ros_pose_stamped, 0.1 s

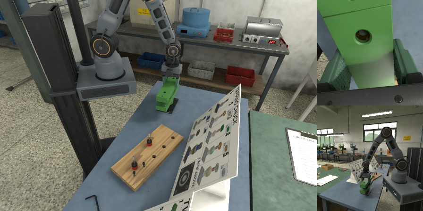R 366 -109 131, 0 0 -100, 82 -57 0, 56. Base. Camera 80 -898 645, 21 75 -63, 97 -26 1
pose: {position: {x: 0.3657, y: -0.1087, z: 0.1310}, orientation: {x: 0.887, y: 0.462, z: -0.001, w: 0.001}}
gripper: {position: 0.0559}
base: {forward: 0.0000, left: 0.0000, turn_left: 0.000}

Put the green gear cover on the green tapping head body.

pose: {position: {x: 0.3659, y: -0.1084, z: 0.1270}, orientation: {x: 0.887, y: 0.462, z: -0.003, w: 0.002}}
gripper: {position: 0.0459}
